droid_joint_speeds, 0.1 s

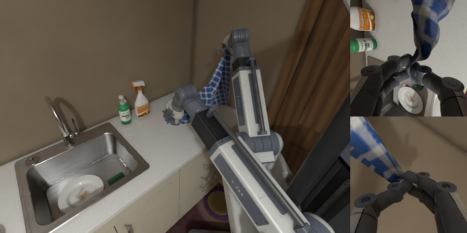R joints 79 135 27 -10 -72 -29, 110 -699 1386, 0 -90 -44, 61 -35 71, 0, tips 0 -4 142, 12 2 146, -12 4 146. L joints -55 110 95 0 -76 11, 404 -343 1152, 32 -47 -82, -61 56 -56, 0, tips 0 7 144, 12 -2 146, -12 -2 146. Torso joints 666. Camera 323 340 1675, 6 -80 -60, -100 -7 -1

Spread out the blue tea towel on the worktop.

[-0.04, 0.00, 0.055, -0.46, -0.57, -0.02, 1.00, 0.000, 0.000, 0.000, 0.000, 0.000, 0.000, 0.000, 0.000, 0.000, 0.01, 0.11, -0.012, -0.01, -0.15, -0.03, 1.00, 0.000, 0.000, 0.000, 0.000, 0.000, 0.000, 0.000, 0.000, 0.000, 0.000]
